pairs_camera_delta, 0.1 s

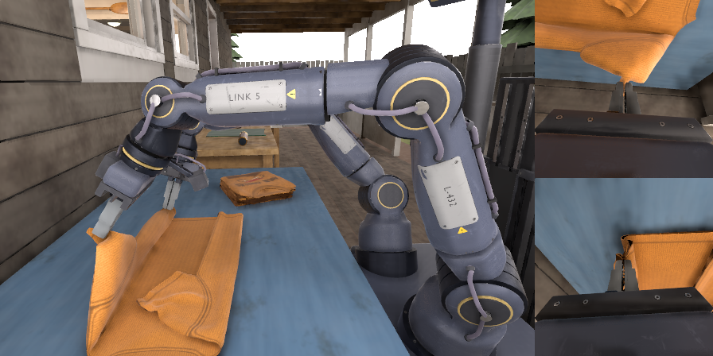R -259 70 863, -26 96 1, 96 26 3, 2. L -255 76 511, -55 81 22, 4 28 -96, 3. Base. Camera 363, -2 -96 -28

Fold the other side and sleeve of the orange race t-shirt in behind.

R: position x=+1 y=+0 z=+0 rotation rx=+0.0 ry=-0.1 rz=+0.1 grip=-1 | L: position x=+3 y=+0 z=+0 grip=-2 | base forward=+0 left=+0 turn_left=+0.0
